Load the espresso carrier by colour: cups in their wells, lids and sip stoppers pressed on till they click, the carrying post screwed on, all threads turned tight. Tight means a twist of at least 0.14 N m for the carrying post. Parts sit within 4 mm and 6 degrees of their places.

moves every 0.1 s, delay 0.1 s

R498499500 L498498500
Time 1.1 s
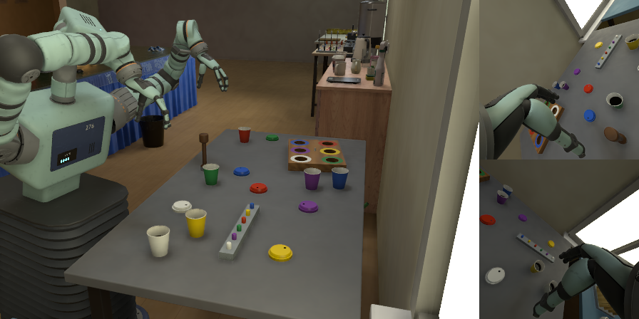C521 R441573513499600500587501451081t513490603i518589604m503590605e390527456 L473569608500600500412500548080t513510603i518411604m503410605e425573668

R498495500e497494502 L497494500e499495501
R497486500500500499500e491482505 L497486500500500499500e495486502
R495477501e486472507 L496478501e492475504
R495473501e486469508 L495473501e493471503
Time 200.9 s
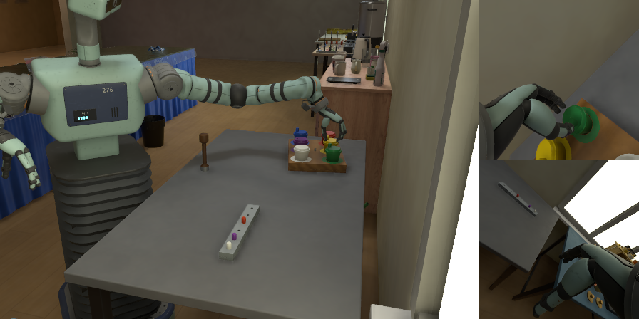C521 R380591458500600500589500454081t513490603i518589604m503590605e292574487 L581616610500600500403500524029t513482605i520440606m505440605e495586650

L508502500
L504504500
L501505500
L499507500
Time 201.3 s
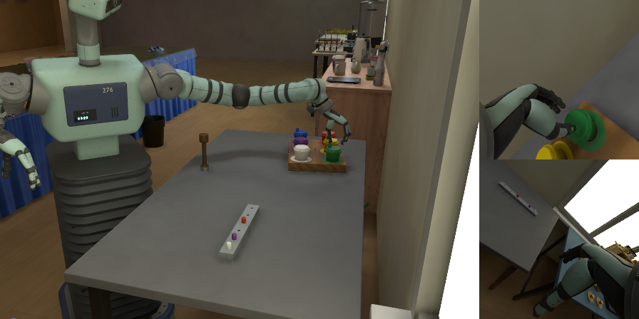C521 R380591458500600500589500454081t513490603i518589604m503590605e292574487 L584617610500600500403500524030t513482605i520440606m505440605e496586648

L500511501t500499500
L501514501
L502515501
L503517502
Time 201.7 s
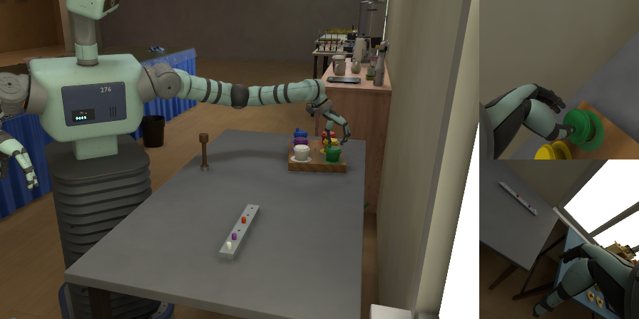C521 R378591458501600500589499454081t513490603i518589604m503590605e293574487 L583618610500600500403500524030t511482604i520440606m505440605e497586647

Lt502498501
Lt503498501
hold
Lt504498501
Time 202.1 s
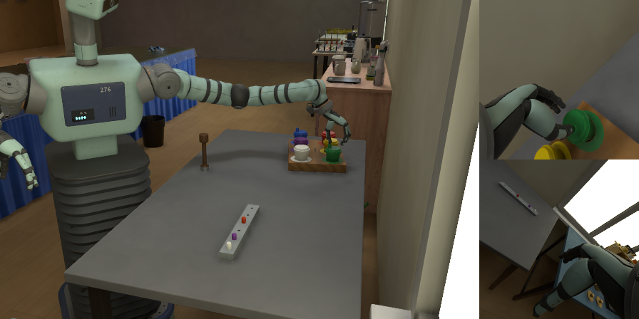C521 R378591458501600500589499454081t513490603i518589604m503590605e293574487 L584618609499600500403499524029t511482604i520440606m505440605e497586646

hold
L502512503
L502502503t504498501
L502493502t504499501
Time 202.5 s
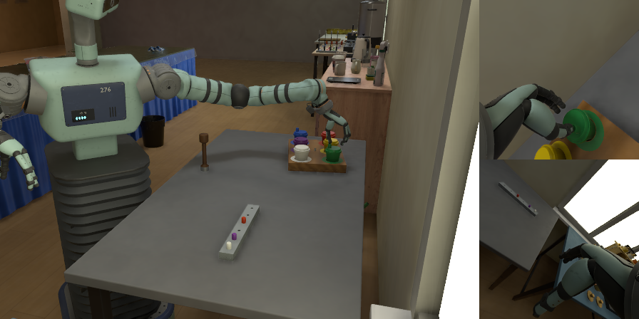C521 R379591458500600500589500454081t513490603i518589604m503590605e293574487 L584618610499600501403499524029t512481604i520440606m505440605e497586646

L501485501
L497480499t500499500
L491480494t498501500
L485484486
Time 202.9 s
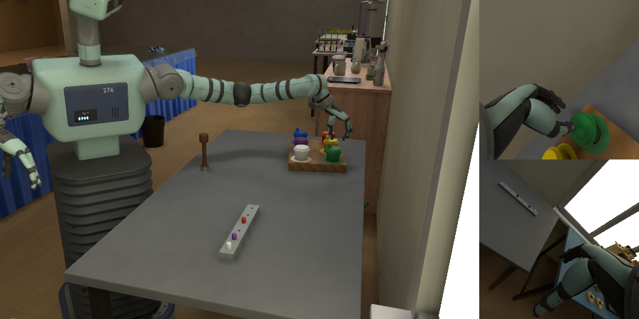C521 R380591458500600500589500454081t513490603i518589604m503590605e292574487 L583612609500600500403500524028t514480605i520440606m505440605e497583648

L479492474
L473498465
L468499460e501503498
L466498457
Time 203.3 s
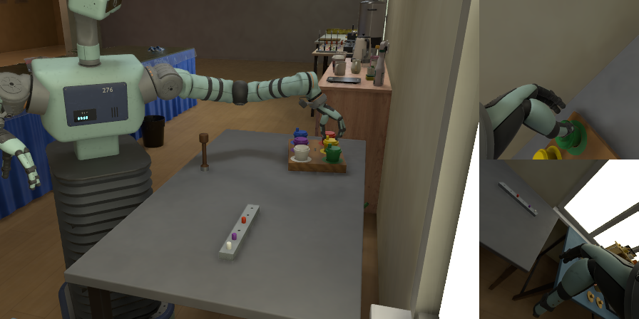C521 R380591458500600500589500454081t513490603i518589604m503590605e292574487 L574610597500600501403500523029t513481605i520440606m505440605e497583649

L465498456
L465498456
L465498456
L465498456
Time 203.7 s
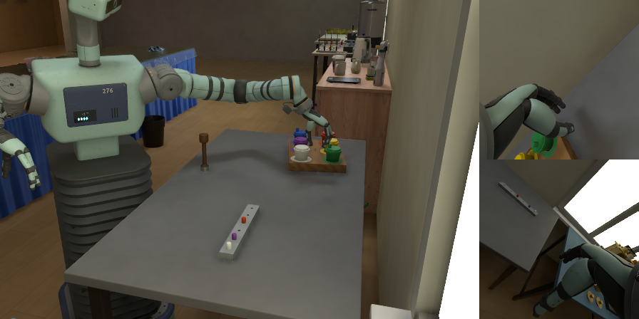C521 R379591458500600500589500454081t513490603i518589604m503590605e292574487 L559610577501600501403501523029t513481605i520440606m505440605e499581647

L465498456e513488476
L465498456e513492472
L466498456e513496467
L466498456e512502463
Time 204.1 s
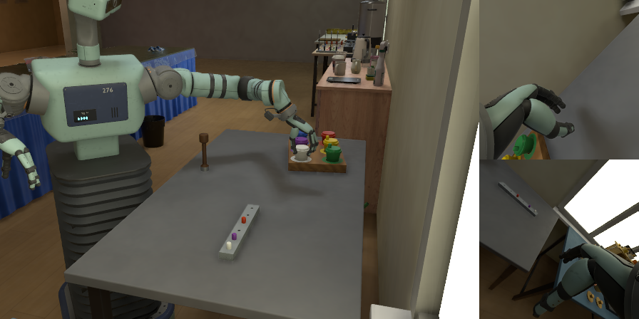C521 R379591458500600500589500454081t513490603i518589604m503590605e292574487 L543610555501600501403500523029t513481605i520440606m505440605e505575634

L466497456e510509458
L465497456e507514454
L465498456
L466498456
